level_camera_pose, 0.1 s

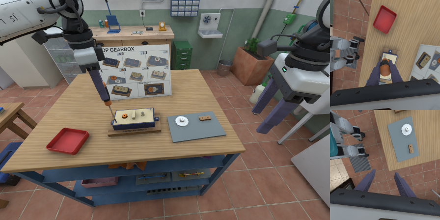R 282 280 248, 0 100 0, 31 0 95, 71. L -228 283 375, 0 100 0, -45 0 89, 29. Camera 1369, 0 70 71, 100 0 0
R570570312500600500531500595071 L443571344500600500455500589029

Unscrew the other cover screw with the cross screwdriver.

L443571344500600500504500600000
